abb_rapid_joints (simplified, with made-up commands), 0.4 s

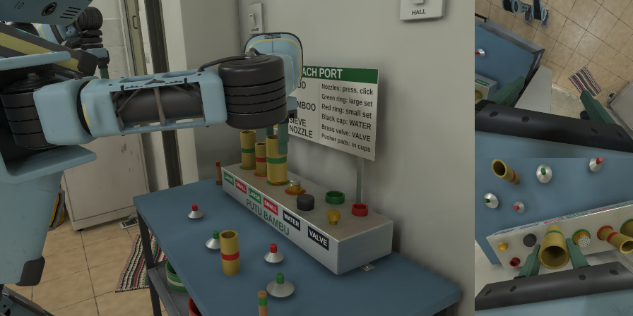R joints 119 52 -86 95 -87 97 -123, 530 -307 215, -1 0 -100, 24 97 -1, 47. L joints 141 66 -84 124 -64 108 -117, 362 300 346, 0 1 -100, 0 100 1, 110. Torso joints 421. Base. Camera -90 -898 463, 61 73 -30, 75 -66 -7
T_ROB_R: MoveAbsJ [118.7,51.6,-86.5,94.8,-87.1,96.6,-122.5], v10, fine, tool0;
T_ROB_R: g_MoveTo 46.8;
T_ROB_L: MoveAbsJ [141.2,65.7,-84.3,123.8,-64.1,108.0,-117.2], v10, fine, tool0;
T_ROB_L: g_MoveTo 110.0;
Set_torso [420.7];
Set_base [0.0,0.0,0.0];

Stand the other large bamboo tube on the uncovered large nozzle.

T_ROB_R: MoveAbsJ [118.9,35.3,-86.2,76.0,-88.4,96.9,-125.1], v300, fine, tool0;
T_ROB_R: g_MoveTo 36.9;
T_ROB_L: MoveAbsJ [141.0,65.7,-84.5,124.0,-64.2,107.7,-117.1], v10, fine, tool0;
Set_torso [422.2];
Set_base [-0.1,-0.1,0.0];
